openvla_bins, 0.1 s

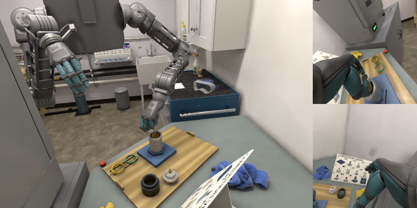R -225 -65 541, 40 82 41, 42 23 -88, 96, tips 15 -12 123, 21 106 124, 4 106 125, -13 107 122. L -26 116 784, 7 90 42, 61 -37 70, 9, tips 18 -29 107, 18 -63 108, 6 -44 67, -10 -41 60. Base. Camera 589, -7 -90 -43

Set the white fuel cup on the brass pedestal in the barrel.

128 128 128 128 128 128 255 128 128 128 128 128 128 128 128 128 128 128 128 131 131 129 128 128 128 0 128 128 128 128 128 128 128 128 128 128 128 128 128 128 128
